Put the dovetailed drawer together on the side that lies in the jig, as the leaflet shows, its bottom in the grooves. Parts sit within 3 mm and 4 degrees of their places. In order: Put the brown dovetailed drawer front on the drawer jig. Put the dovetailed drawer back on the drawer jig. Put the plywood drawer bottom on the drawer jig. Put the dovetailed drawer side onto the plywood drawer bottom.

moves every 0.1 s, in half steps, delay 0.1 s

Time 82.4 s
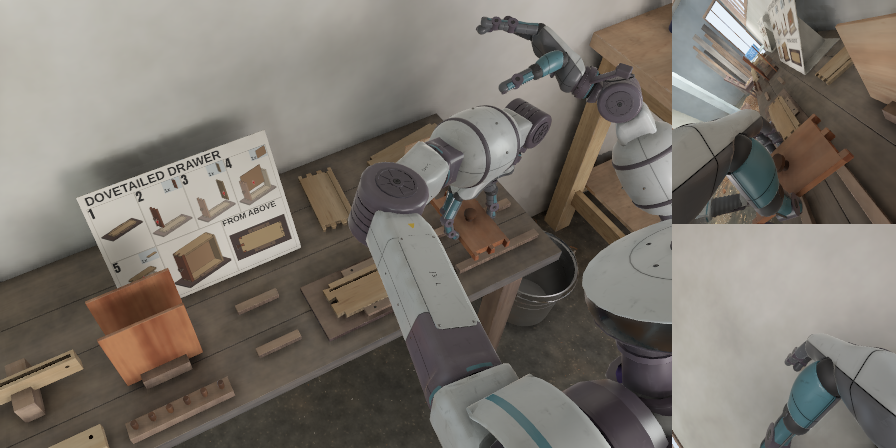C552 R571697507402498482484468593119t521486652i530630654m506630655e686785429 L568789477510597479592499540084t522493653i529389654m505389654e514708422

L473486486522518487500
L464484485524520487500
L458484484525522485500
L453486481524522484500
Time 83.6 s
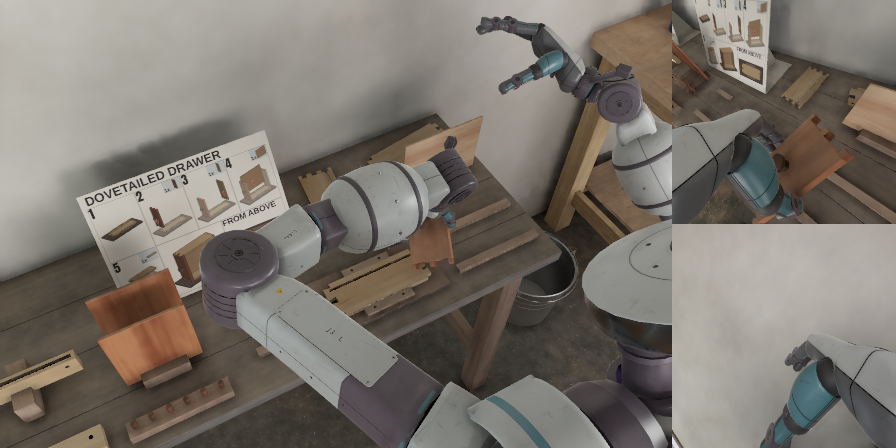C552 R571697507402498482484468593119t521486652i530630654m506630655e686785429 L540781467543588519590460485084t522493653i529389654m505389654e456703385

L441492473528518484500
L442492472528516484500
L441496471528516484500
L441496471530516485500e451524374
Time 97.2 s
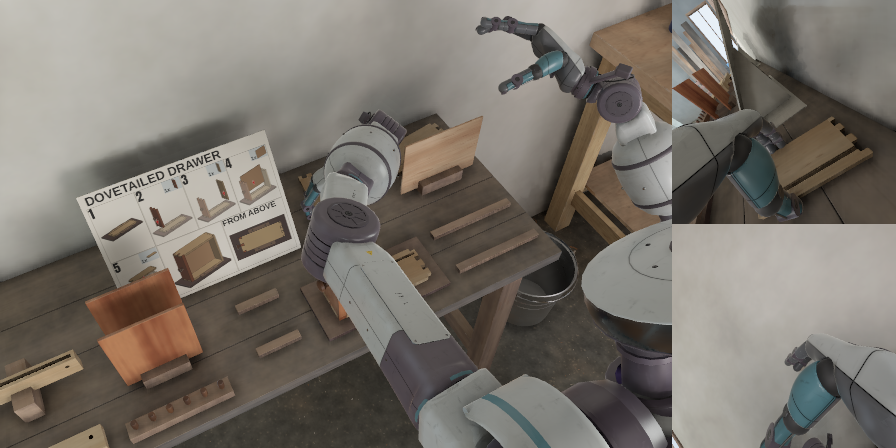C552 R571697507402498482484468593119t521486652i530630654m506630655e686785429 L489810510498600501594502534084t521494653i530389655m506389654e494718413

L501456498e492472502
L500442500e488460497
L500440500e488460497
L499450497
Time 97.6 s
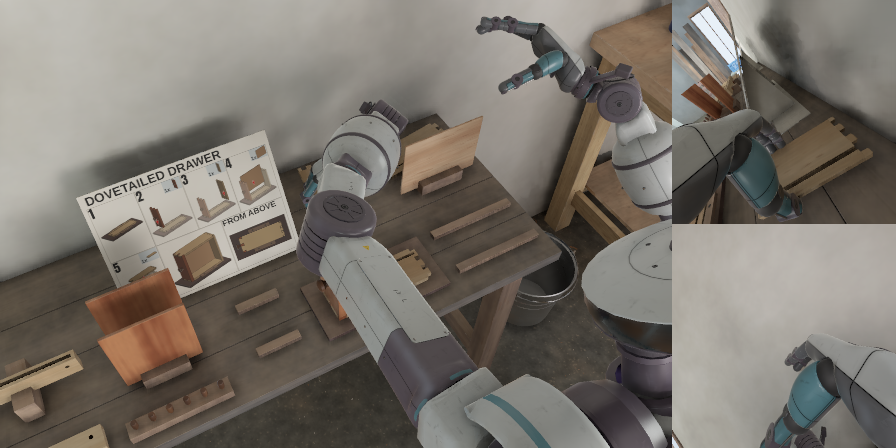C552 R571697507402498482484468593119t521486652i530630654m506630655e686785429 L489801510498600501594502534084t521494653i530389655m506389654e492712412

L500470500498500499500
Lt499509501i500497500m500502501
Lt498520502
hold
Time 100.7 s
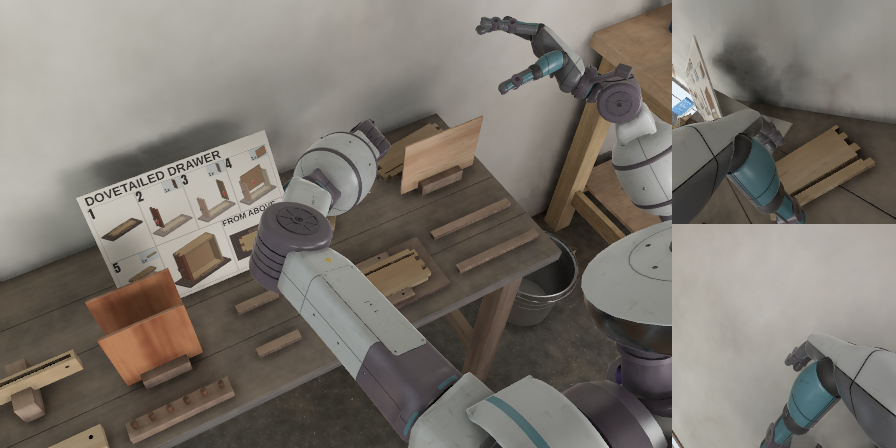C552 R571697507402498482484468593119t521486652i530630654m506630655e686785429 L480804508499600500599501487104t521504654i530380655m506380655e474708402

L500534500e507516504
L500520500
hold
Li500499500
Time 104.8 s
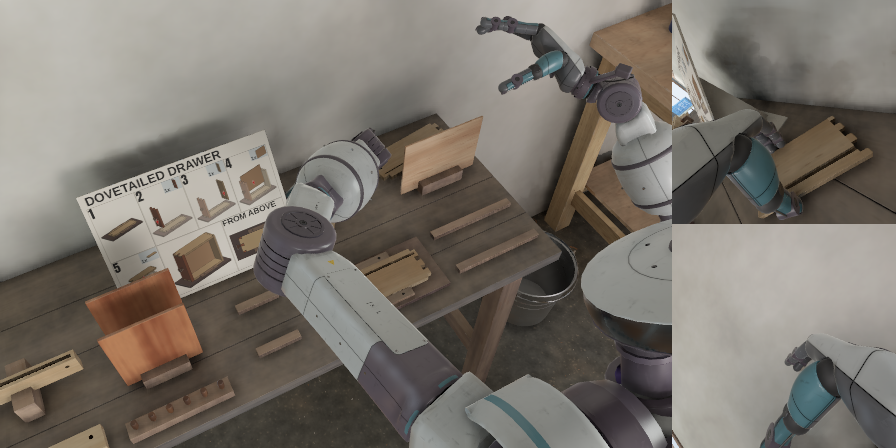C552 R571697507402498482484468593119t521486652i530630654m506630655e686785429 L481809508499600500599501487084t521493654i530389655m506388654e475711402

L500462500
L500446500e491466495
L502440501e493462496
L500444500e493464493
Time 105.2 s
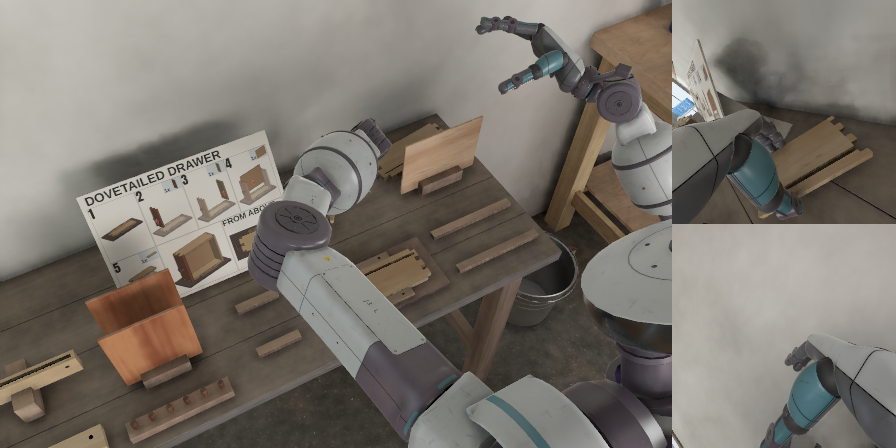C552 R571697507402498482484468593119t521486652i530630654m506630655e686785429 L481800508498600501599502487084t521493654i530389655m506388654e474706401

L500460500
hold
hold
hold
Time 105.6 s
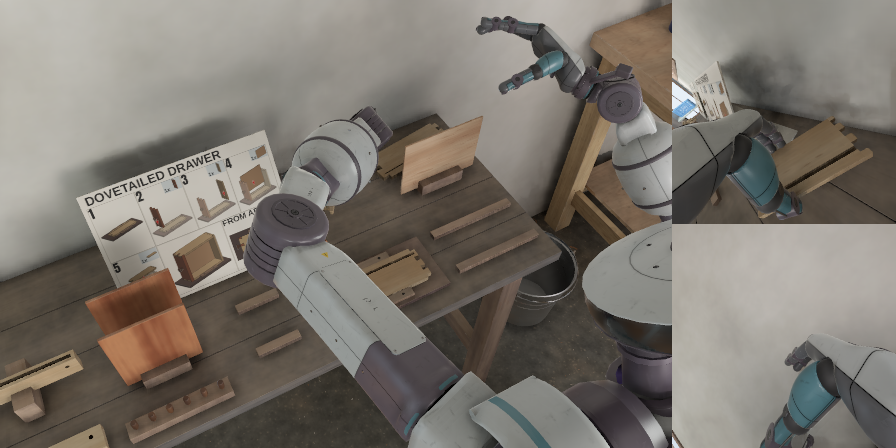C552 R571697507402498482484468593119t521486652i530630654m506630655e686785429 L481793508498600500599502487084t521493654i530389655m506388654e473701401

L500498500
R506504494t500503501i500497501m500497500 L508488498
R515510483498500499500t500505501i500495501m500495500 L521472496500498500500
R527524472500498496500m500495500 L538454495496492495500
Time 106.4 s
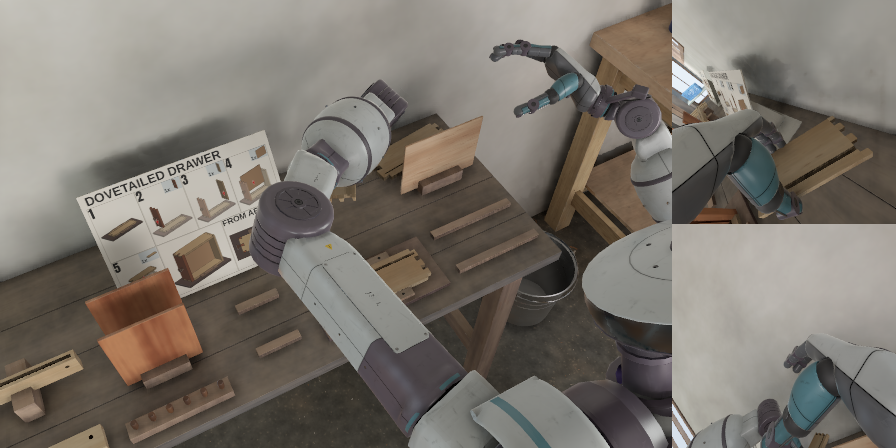C552 R580708498403505477477465591110t522494653i530623655m506625654e696787420 L494779505509599495600491499084t521493654i530389655m506388654e475696402

R543572453520484491500 L577432486490478478500e523480516
R541572452520484491500 L578432484490478478500e520482512
R540572454521484492500 L577432481489478477500e520482513
R537572455520486494500 L578436480490478475500e515488509
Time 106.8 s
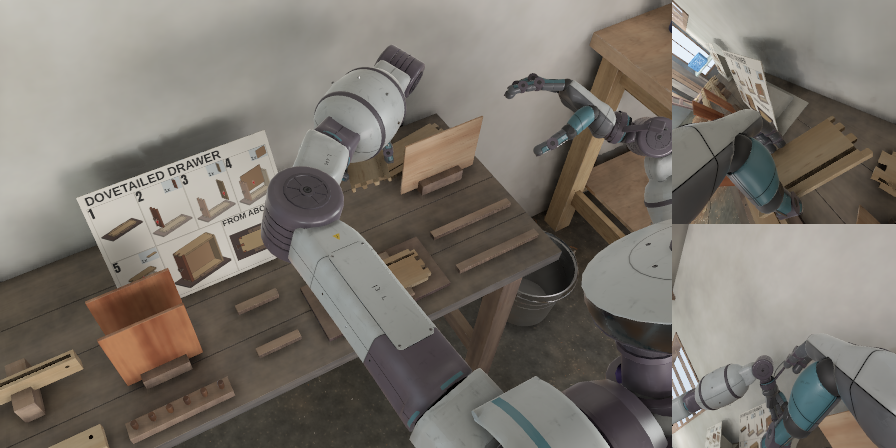C552 R589724487406516469466455582110t522493653i530623655m506624654e699794406 L511764501526596492596476517084t521493654i530389655m506388654e480691405

R534570455516490496500 L579438478491478473500e510488506
R525562459511494497500 L577440477490478470500e509470501
R513548468507494500500 L575446473491478469500e500474496
R504528479 L571448473493478470500e493488493
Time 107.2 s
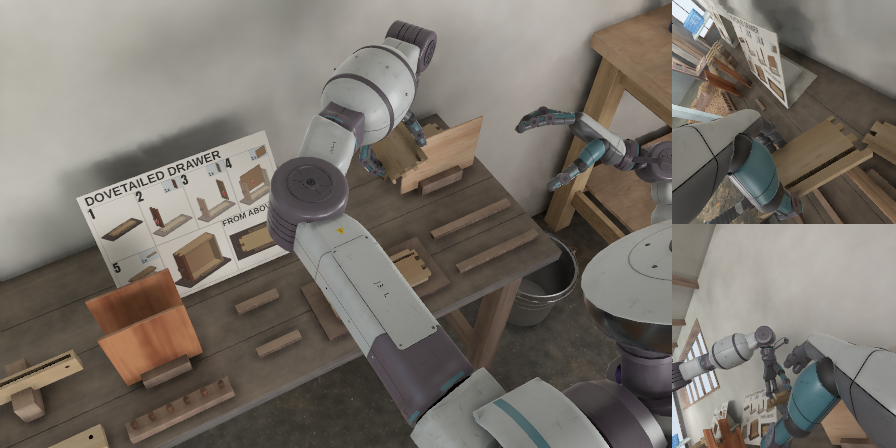C552 R595738478408522467460447575110t522493653i530623655m506624654e698802392 L529751496545589492585460534084t521493654i530389655m506388654e482687406

R499516490503498499500 L564458471491480469500e489490491
R498504499 L562464472492480467500e482488484
L558466470493480465500e474498482
L555474468493482465500
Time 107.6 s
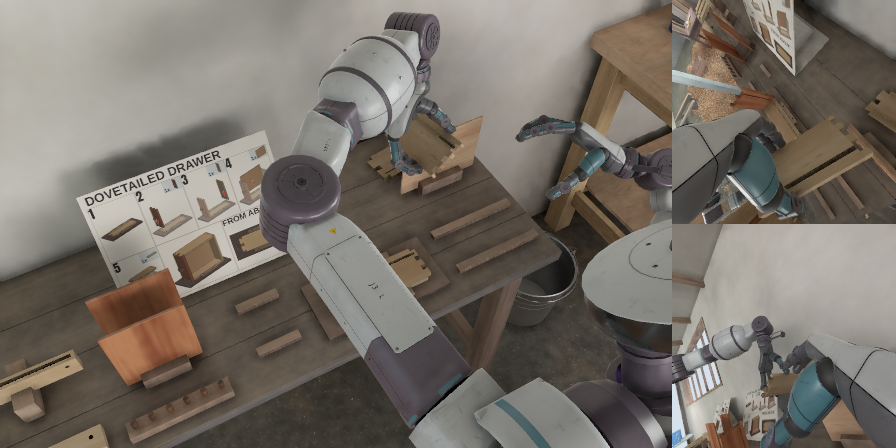C552 R595741476409522466460446574110t522493653i530623655m506624654e697803388 L544742490564576496568445549084t521493654i530389655m506388654e479683403

L549478469495482466500
L545484469495482466500
L543490468494484464500
L540492468494486464500
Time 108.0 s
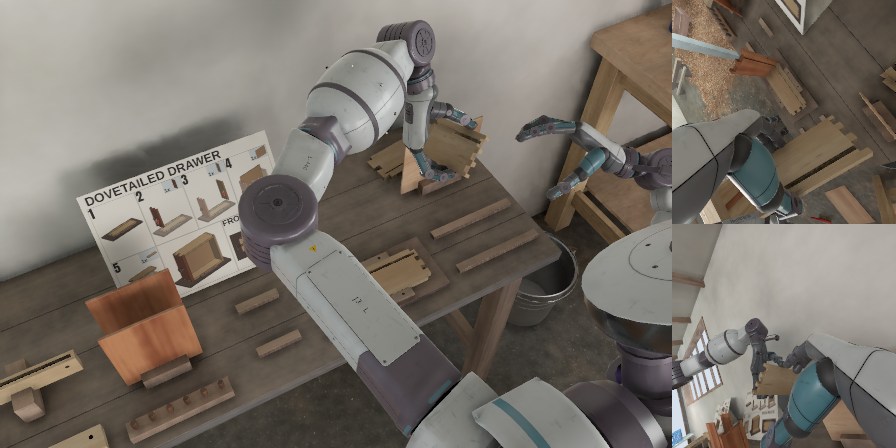C552 R595741476409522466459446574110t522493653i530623655m506624654e697803388 L555737483581559504546434559084t521493654i530389655m506388654e472688399

L536496468494486464500
L534500467494486464500e461552467
L531504468494486464500e462556463
L529506468494486464500e463562461
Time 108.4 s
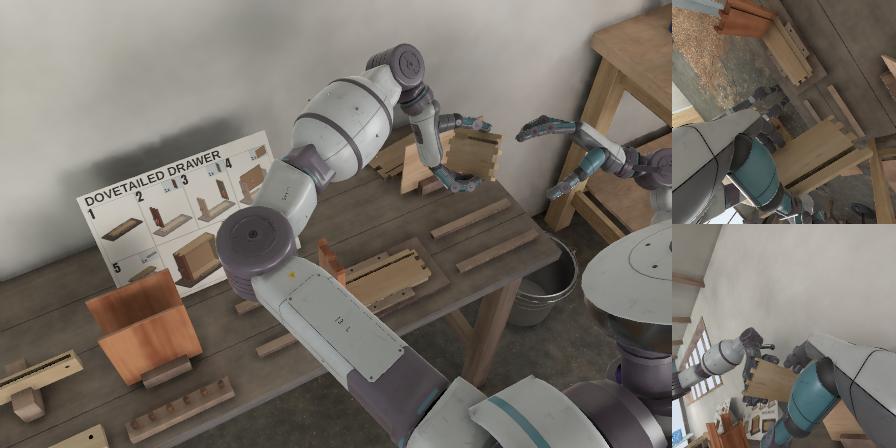C552 R595741476409522466459446574110t522493653i530623655m506624654e697803388 L564735476592537511521428566084t521493654i530389655m506388654e463699392

L526510469492486463500
L524512468492488463500
L523510470494488464500
L522512471493486465500
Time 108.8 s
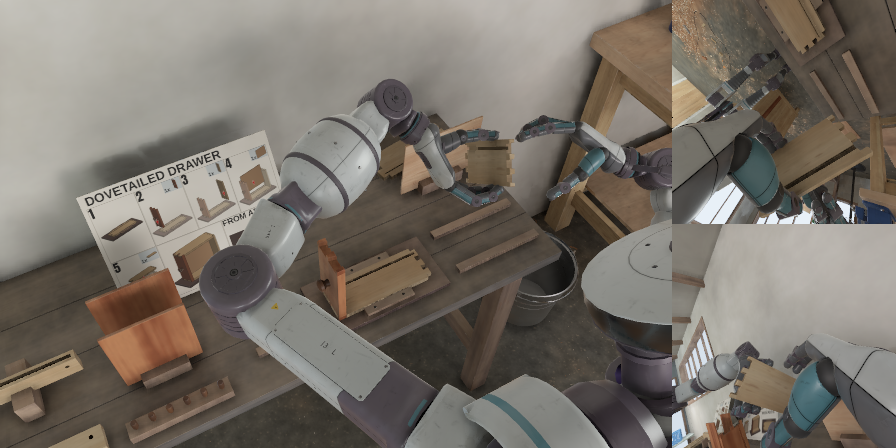C552 R595741476409522466459446574110t522493653i530623655m506624654e697803388 L570736470597513519496429570084t521493654i530389655m506388654e457712384

L521514473491486464500e485590456
L517514475491488464500
L514514478491488464500
L510512483493488470500
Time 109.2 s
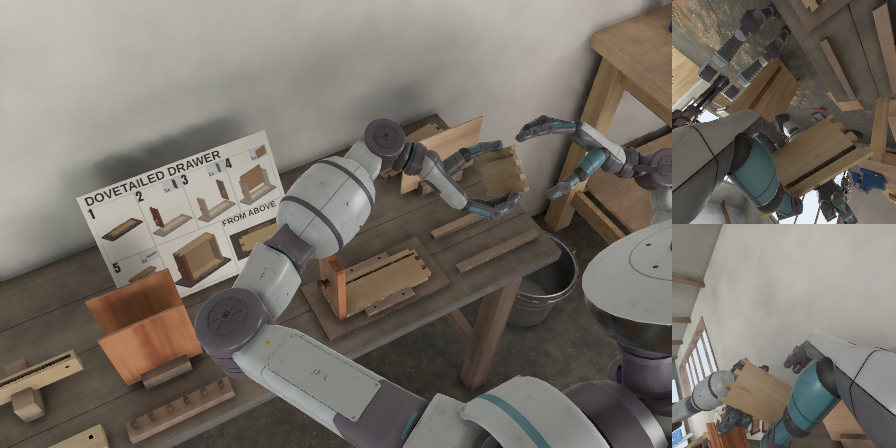C552 R595741476409522466459446574110t522493653i530623655m506624654e697803388 L574737465595491529472438573084t521493654i530389655m506388654e453729376

L507508488494488475500
L503504495496492484500
hold
hold
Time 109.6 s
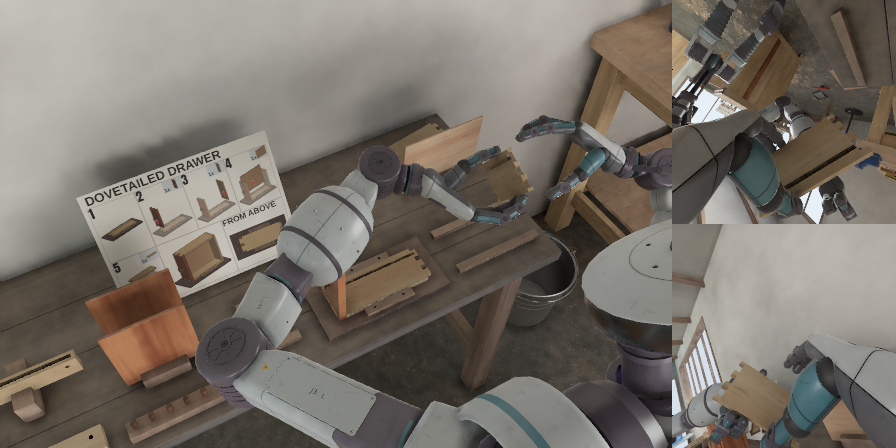C552 R595741476409522466459446574110t522493653i530623655m506624654e697803388 L575738463590478536458447573084t521493654i530389655m506388654e452741369

hold
R481504500497498501500t500503500i500497500m500497500
R462508498495496504500t500505501m500498500
R449508495497494505500t500502500i500499500
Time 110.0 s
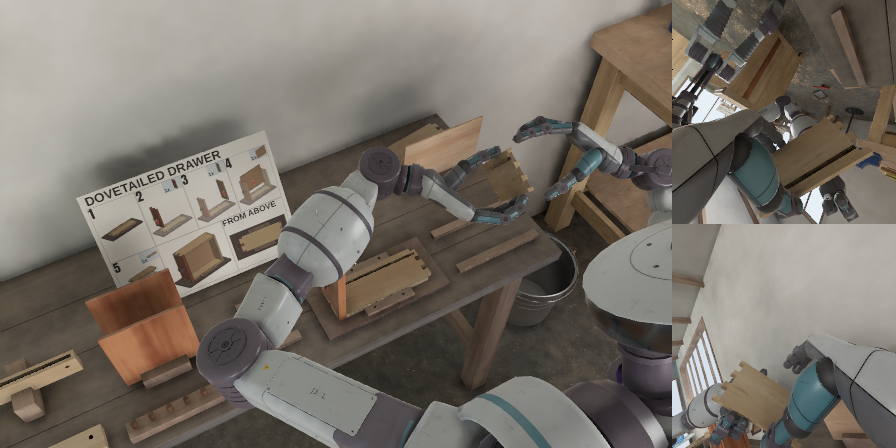C552 R593742476409521464459447574107t522495653i530621655m506622654e696803389 L575738463591478536458447573084t521493654i530389655m506388654e452741369

R448510494497496505500t500502500i500499500m500499500
R456508492t500499500i500499500
R467506489i500499500 L501498498
R473506486500500500500i500501500
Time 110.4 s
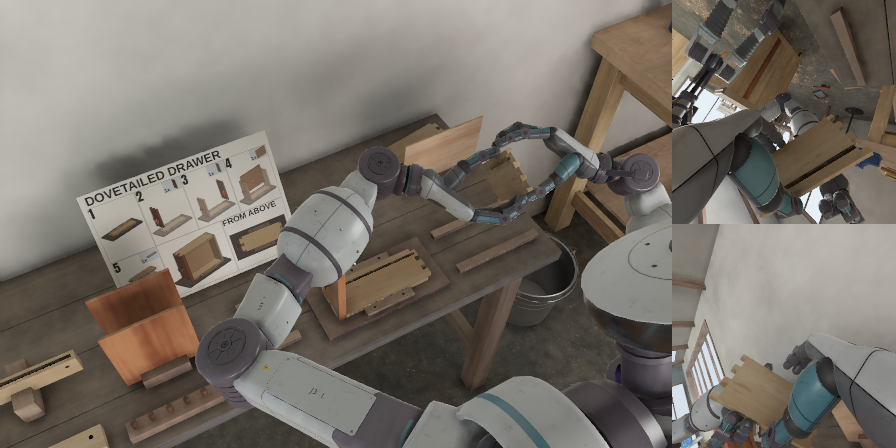C552 R582743475409518462458447574104t522496653i530619655m506621654e690806390 L575738463591477536458447573084t521493654i530389655m506388654e452741369

R477506488i500501500
R484504492
hold
hold
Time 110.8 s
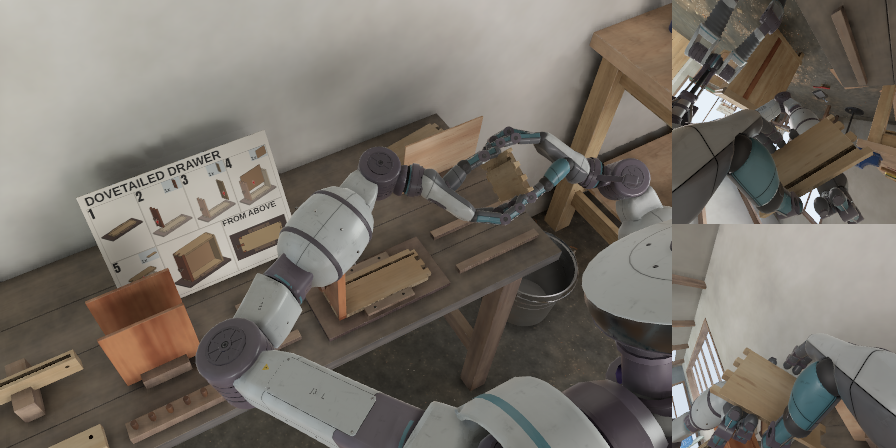C552 R578744473409518462458447574105t522495654i530620655m506621654e688807390 L575738463591477536458447573084t521493654i530389655m506388654e452741369

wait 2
Ri500499500m500498500
R498500499t500504500i500495500m500495500
Rt500508500i500492500m500492500
Rt500510500i500491500m500490500
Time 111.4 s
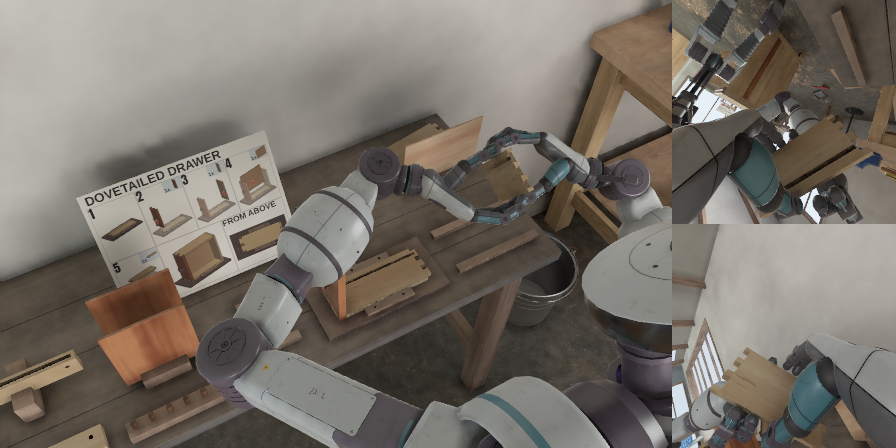C552 R578744472409518462458447574099t522498654i530617655m506617654e688807390 L575738463591478536458447573084t521493654i530389655m506388654e452741369

Rt500510500i500490500m500489500
Rt500497500i500490500m500490500
Rt500507501i500498500m500499500
Rt500521500i500492500m500498499
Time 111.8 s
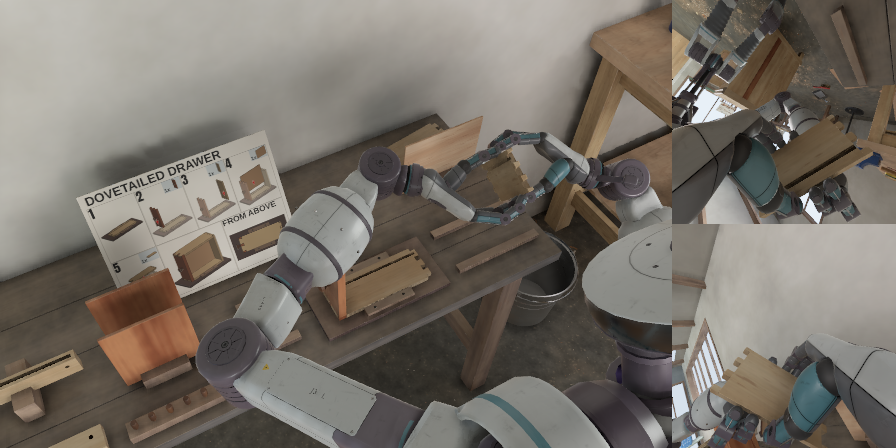C552 R578744472409518462458447574087t522501653i530608655m506608655e688807390 L575738463591477536458447573084t521493654i530389655m506388654e452741369

R500500500t501535499i500486500m500495499
Ri500483500m500492499
Rt502533498i500480499m500489499
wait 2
Lt501486500i499509501m500504500
L498502499t500499500i500501500m500501500
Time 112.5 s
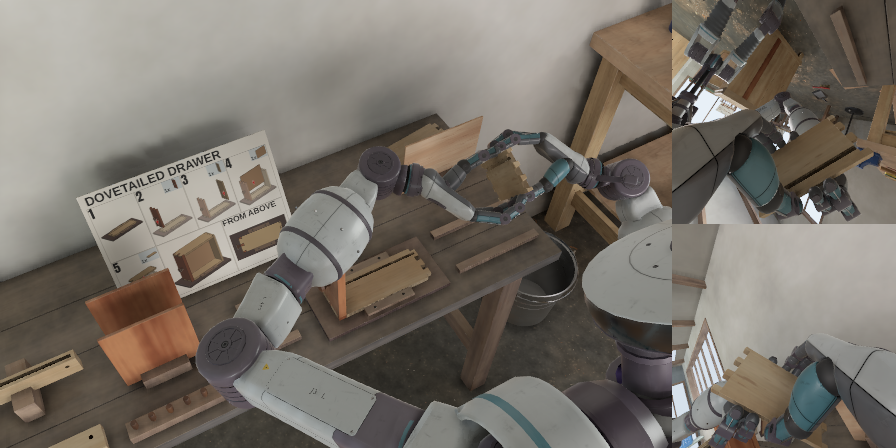C552 R578744472409518462458447574084t522504654i530608655m506609654e688807390 L575738463591477536458446573084t521493654i530389655m506388654e452741369

Lt500501500i500499500m500499500
hold
Li500499500m500498500
Lt500500501i500499500
Lt500504500i500494500m500495500
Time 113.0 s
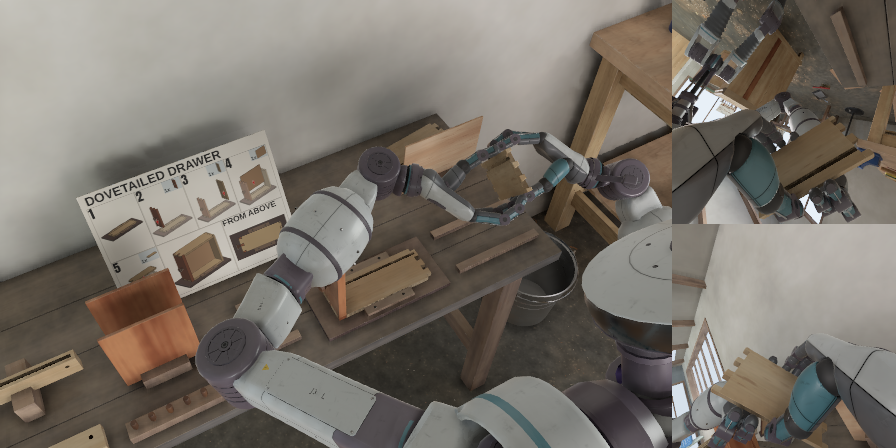C552 R578744472409518462458447574084t521504654i530608655m506609654e688807390 L575738463591477536458446573088t521496654i530387655m506387654e452741369

Lt500511499i500491500m500491500
Lt500511499i500492500
L497500498t500506499
L480504490
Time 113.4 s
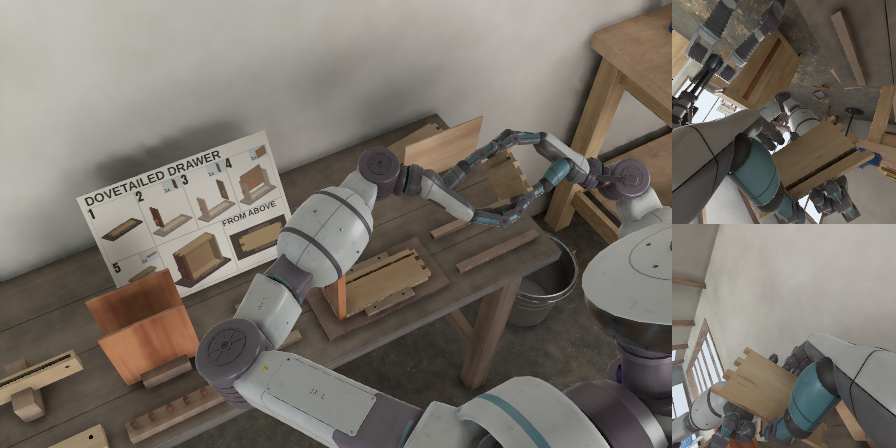C552 R578744473409518462458447574084t521504654i530608655m506609654e688807390 L575738463591477536458447573107t521506654i530378655m506378654e452741369

L458510481
L434516474502500501500
R497502498 L423518469506502506500
R486514496496500500500 L426512471512508514500e469472462
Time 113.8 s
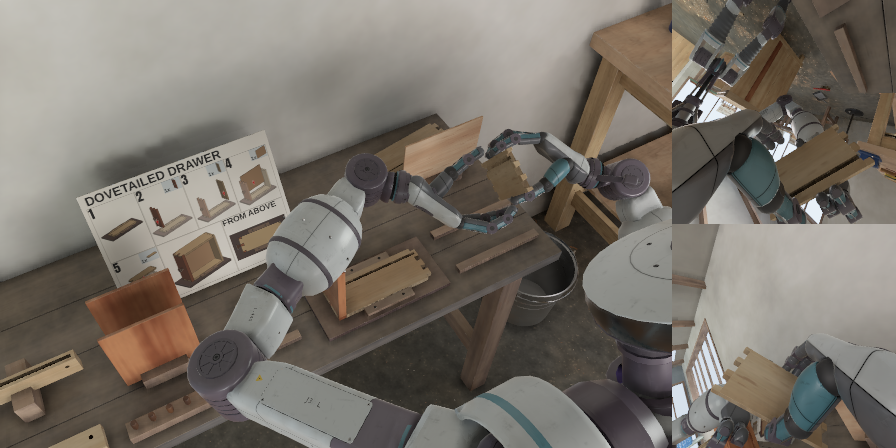C552 R578744473409518462458447574084t521504654i530608655m506609654e688807390 L569740460591478536458446573109t521507653i530377655m506377654e449742362

R471528494489500498500 L437504476519512523500e472456476
R453548492480500497500 L444498477522512525500e476454481
R439562489473502495500 L444496477523512528500
R428568484468502495500 L442496476523512528500
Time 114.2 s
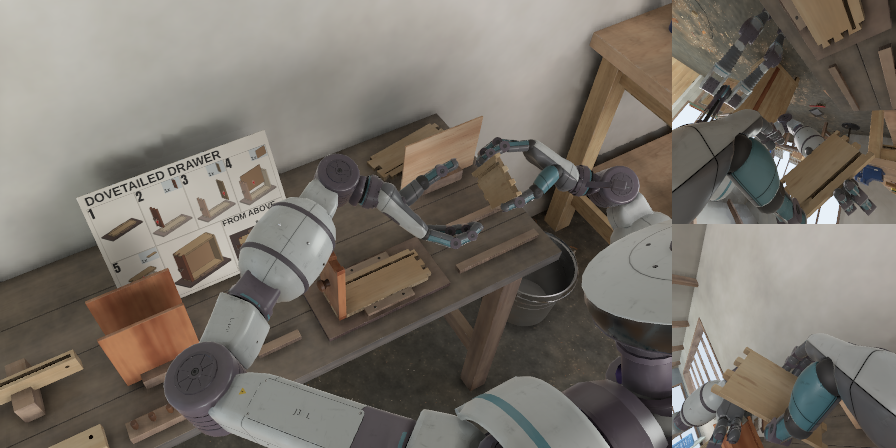C552 R572750471410516460458453578084t521505654i530608655m506609654e687808388 L552742454595487528471432567109t521507653i530377655m506377654e442735355

R424566482465502495500 L441492473523512528500
R423566481464502494500 L441492473523512528500
R424566482465500495500e470516488 L441490473523512528500
R430568483467500496500 L441488473523512528500
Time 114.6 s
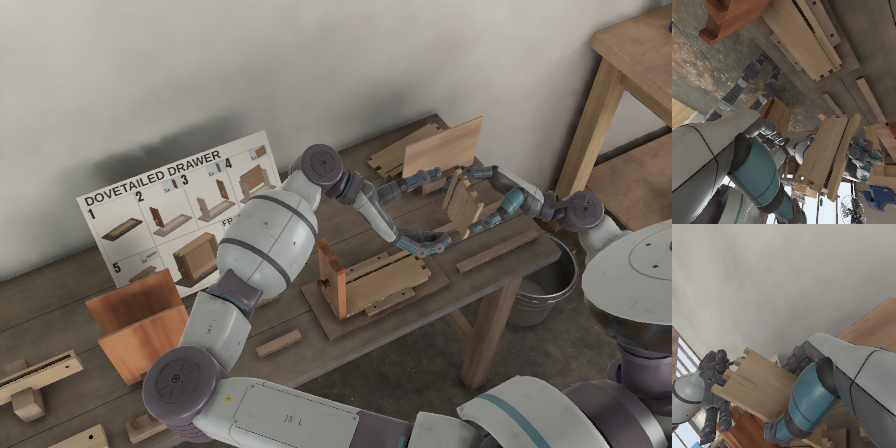C552 R558763468410509458457473586084t521505654i530608655m506609654e683810385 L541742448598500520489419557109t521507653i530377655m506377654e438726349

R439570484467500496500 L441490473521512527500
R461564490474500496500 L442488472521512527500e482460464
R482552496483502497500 L443488470523512528500e483460459
R495528497 L442486469523512528500e483466455
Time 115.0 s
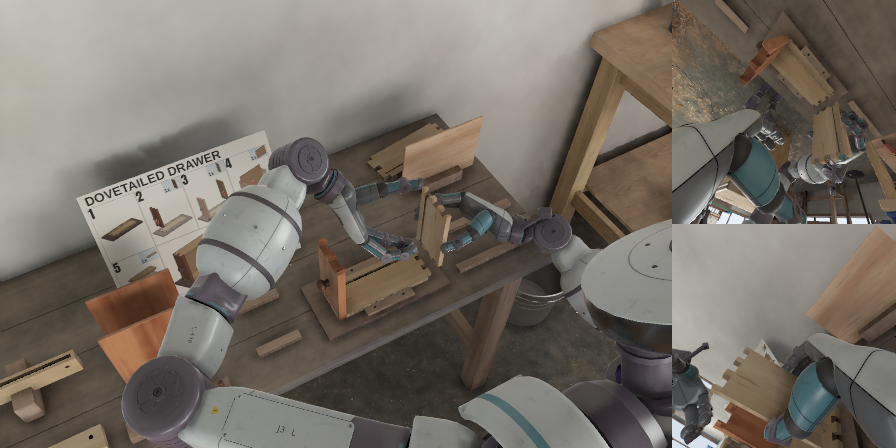C552 R544777465410500456456496590084t521505654i530608655m506609654e676814382 L528741442598517513510410543109t521507653i530377655m506377654e434718341

R499510497498500499500 L442488469521512527500e484470453
L439488470521510527500
L439486470523512528500
L440488468523512528500
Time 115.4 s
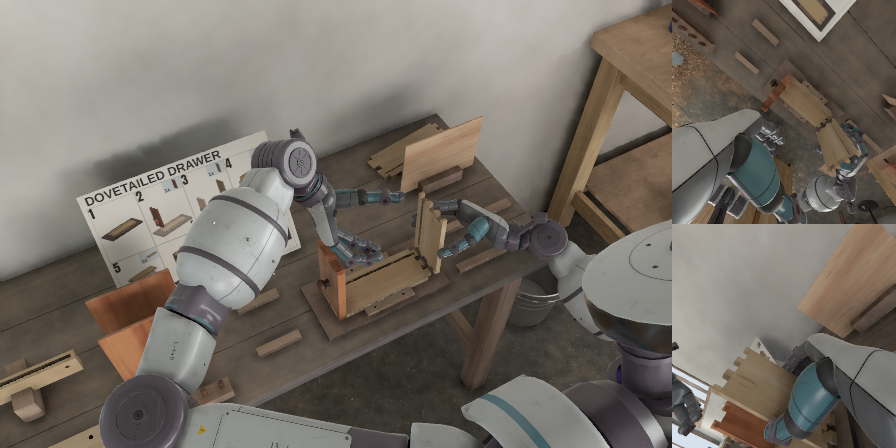C552 R542782465410499456456501590084t521505654i530608655m506609654e676814381 L513739435593537509534409523109t521507653i530377655m506377654e430712331

L441488466521512527500
L441488466521510527500
R500500500 L439488465522510525500
L439486465524512526500
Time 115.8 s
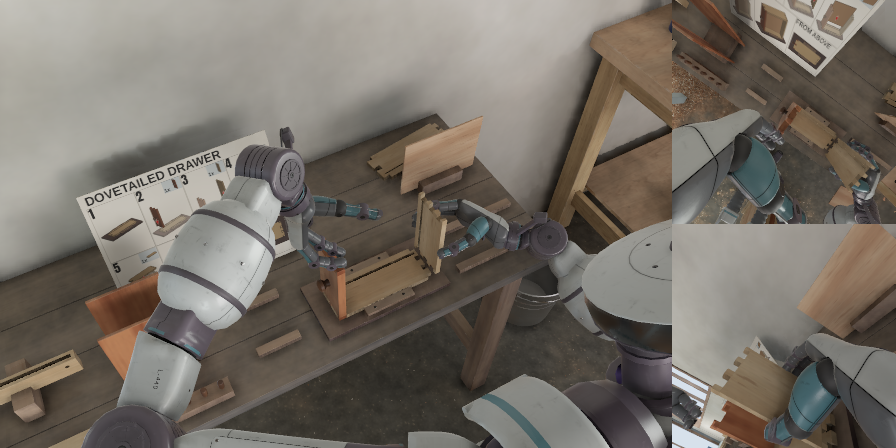C552 R542782465410499456456501590084t521505654i530608655m506609654e676814381 L499737428584553509553415504109t521507653i530377655m506377654e428708319

Rt503532497i499481499 L439486465523512528500
L439488465521510527500e500482427
L439488465521510527500
L439488463523512528500
